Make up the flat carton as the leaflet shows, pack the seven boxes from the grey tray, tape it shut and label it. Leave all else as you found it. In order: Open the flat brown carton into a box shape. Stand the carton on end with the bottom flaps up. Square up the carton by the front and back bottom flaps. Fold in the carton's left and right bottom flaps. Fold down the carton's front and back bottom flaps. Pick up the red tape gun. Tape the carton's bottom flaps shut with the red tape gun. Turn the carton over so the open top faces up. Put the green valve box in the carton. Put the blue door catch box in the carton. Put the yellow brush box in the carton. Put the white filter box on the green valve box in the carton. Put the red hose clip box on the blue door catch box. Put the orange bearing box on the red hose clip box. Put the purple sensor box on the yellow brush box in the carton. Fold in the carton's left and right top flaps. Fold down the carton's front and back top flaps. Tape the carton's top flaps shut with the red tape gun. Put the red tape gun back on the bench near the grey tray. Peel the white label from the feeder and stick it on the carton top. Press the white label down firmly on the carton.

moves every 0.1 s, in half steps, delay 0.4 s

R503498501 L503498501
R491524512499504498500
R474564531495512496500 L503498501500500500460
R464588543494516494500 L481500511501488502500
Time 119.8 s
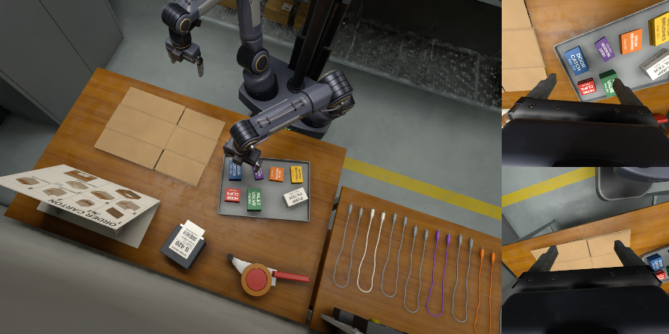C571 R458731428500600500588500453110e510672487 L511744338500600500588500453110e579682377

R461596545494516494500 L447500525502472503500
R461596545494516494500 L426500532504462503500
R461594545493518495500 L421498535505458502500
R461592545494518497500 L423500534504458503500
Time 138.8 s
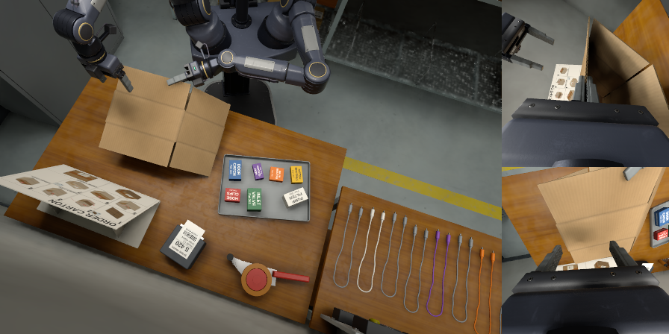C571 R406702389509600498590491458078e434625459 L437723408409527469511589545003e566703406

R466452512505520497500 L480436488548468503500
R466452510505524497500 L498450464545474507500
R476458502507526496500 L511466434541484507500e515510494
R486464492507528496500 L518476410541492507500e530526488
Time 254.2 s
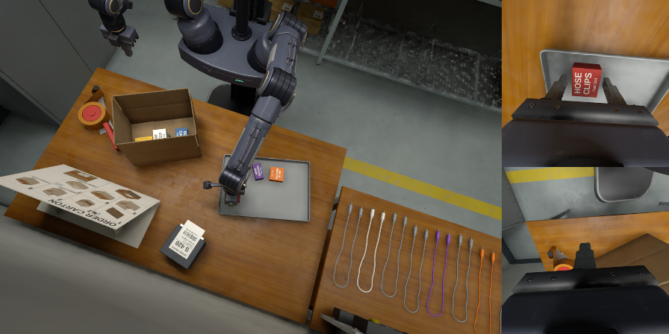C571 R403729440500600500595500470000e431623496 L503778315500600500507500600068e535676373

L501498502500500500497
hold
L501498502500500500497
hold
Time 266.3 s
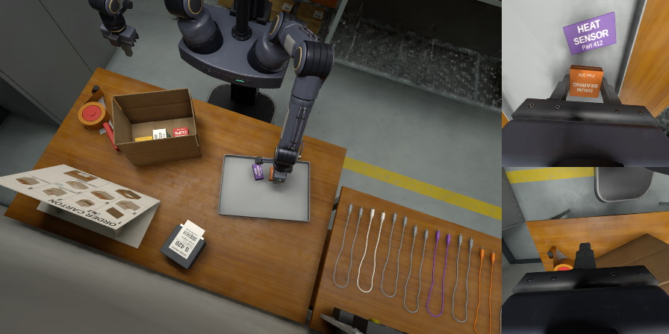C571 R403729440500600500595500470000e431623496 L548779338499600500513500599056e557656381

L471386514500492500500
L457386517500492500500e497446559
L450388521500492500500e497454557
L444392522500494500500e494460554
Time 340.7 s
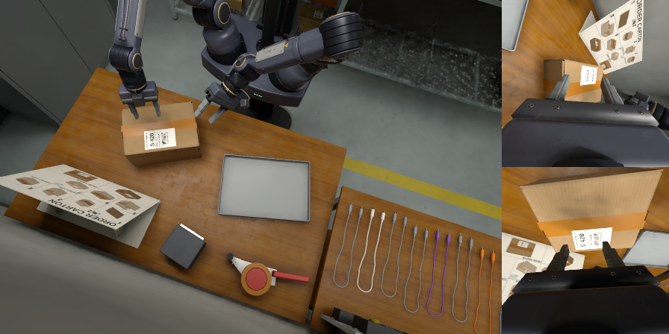C571 R426727376504597474599500516065e441631454 L476723369436560451437423490060e568633381

hold
hold
R501498502
hold
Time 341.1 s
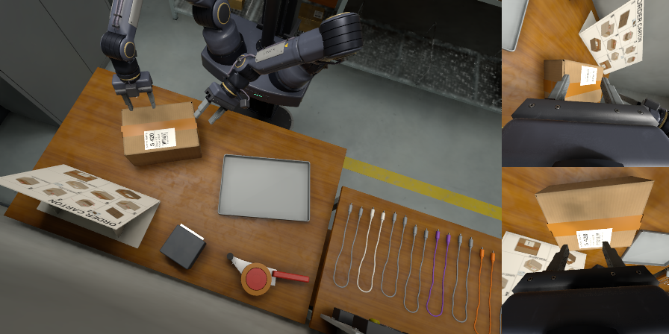C571 R424722379504597475599500516065e442629460 L476723369436560451437423490060e568633381

L502498503
R501500502
hold
hold
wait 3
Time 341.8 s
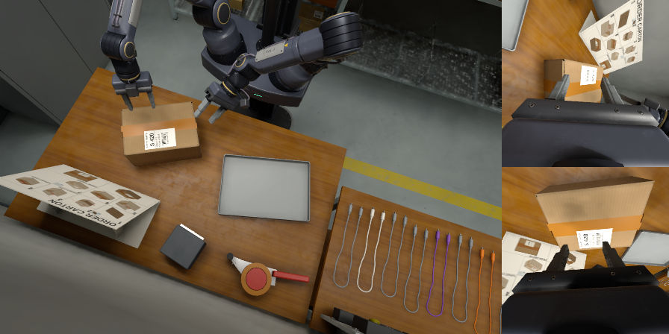C571 R424722379504597475599500516065e442629460 L476723369436560451437423490060e568633381

hold
hold
hold
hold
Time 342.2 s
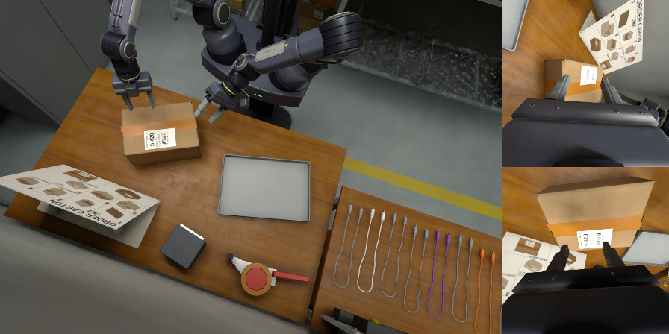C571 R424723379504597475599500516065e442629460 L476723369436560451437423490060e568633381

hold
hold
hold
hold
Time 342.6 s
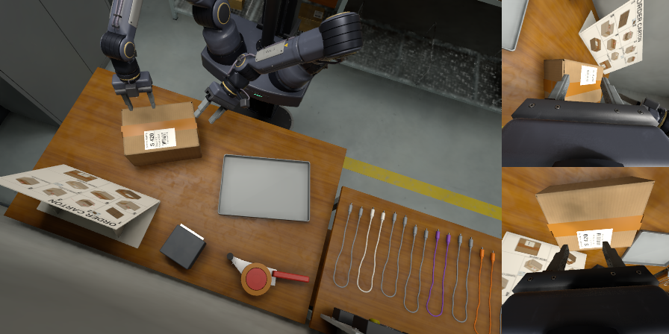C571 R424723379504597475599500516065e442629460 L476723369436560451437423490060e568633381

done
